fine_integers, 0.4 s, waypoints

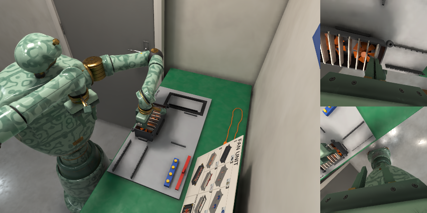R 312 30 293, 0 1 -100, -4 -100 -1, 40. L 382 264 96, -8 -3 -100, 32 -95 0, 2. Camera 887 -198 918, -46 53 -71, 76 65 -1
31223,2990,29264,-31328,686,-65,3985,38185,26389,9615,30791,5092,-1380,238

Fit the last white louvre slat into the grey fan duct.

31228,2961,29264,-31327,687,-64,3985,38116,26356,8422,30970,5113,-307,39
